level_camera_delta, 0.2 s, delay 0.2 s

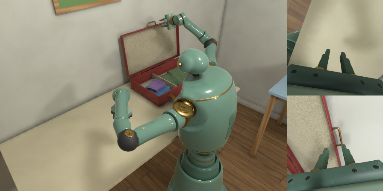R 123 524 1732, -61 33 72, -22 -94 25, 37. L -160 846 926, -9 99 4, -86 -10 50, 30. Base. Camera 1037, -2 57 82, 100 4 0

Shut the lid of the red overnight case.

R497497505501500501500 L500500500 B500500500
